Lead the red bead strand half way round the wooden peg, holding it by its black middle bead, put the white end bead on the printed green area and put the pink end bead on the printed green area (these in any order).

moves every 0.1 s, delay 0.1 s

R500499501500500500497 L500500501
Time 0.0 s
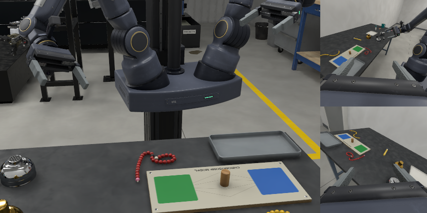C526 R443577440553542426434465433110e446491519 L572550487423536447442497582110e593490582

R506502500502501500500
R515507498504502500479
R525513497507504500500
R534517496509506499467
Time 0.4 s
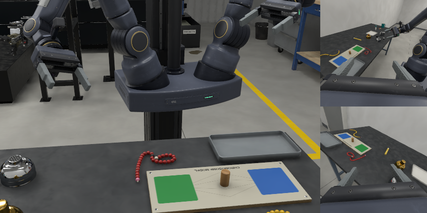C526 R448579439551545427433468433089e447491520 L572550487423536447442497582110e593490582

R540520495511507499500
R542522494512507499462
R542523495512507499500
R542525495512507499481
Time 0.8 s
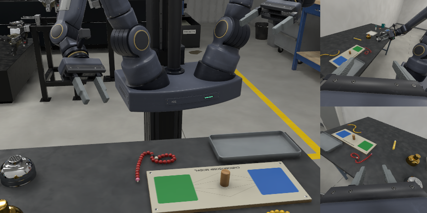C526 R465588437545556431426481436040e448490521 L572550487423536447442497582110e593490582

R538524496511506500500
R536524496511506500500
R533524496511506499500
R530526498510506499500e504509465
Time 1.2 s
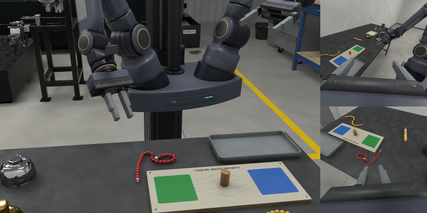C526 R482599435539567437420491441028e444493513 L572550487423536447442497582110e593490582

R526525498509505499500e515506464
R521521499507504500500e517505469
R513514499505503500500e515503479 L500499501
R506507500e510501489
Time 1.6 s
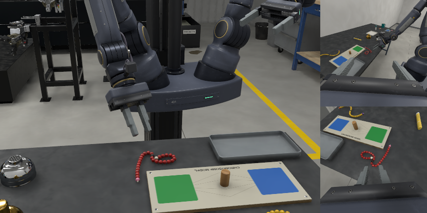C526 R492609434536575444416499446028e448497499 L572550487423536447442497582110e593490582

R502501501e503500497
R500499501500501500500
hold
hold
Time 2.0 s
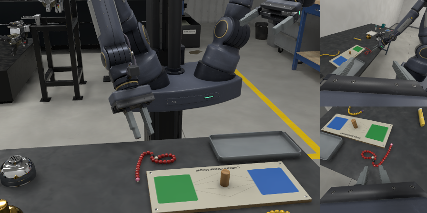C526 R493610434535575444415500447028e451497496 L572550487423536447442497582110e593490582

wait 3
R500498502
hold
hold
R499500501
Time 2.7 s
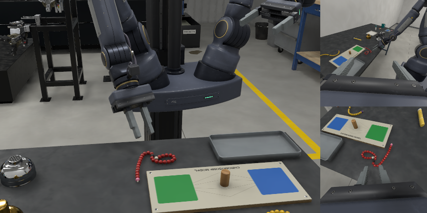C526 R493610434535575444415500447028e451497496 L572550487423536447442497582110e593490582

R499500501500500500491
R503502495
R508505486500502500500
R511507480500503500500e520505479
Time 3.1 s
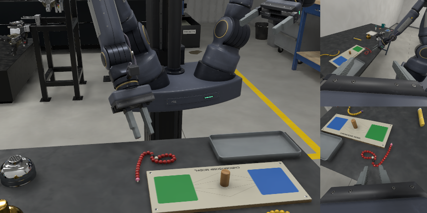C526 R493610433535575444415500447023e451497495 L572550487423536447442497582110e593490582

R511507480500503500500e523505480
R508508484499502500500e521505482
R504510491499502500500e517506485
R501510497e512505488
